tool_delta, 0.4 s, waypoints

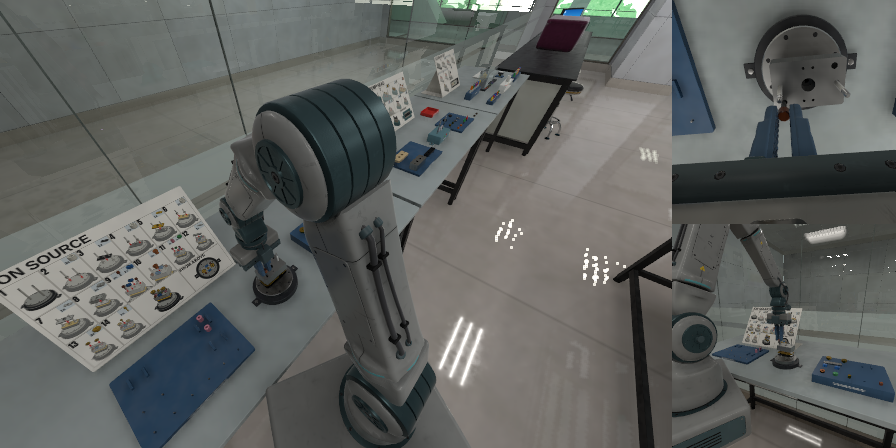R -196 560 384, 0 100 1, 62 -1 78, 11. Base. Camera 697, 0 71 71, 100 0 0

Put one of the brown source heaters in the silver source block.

R500501511500500500495 B500500500
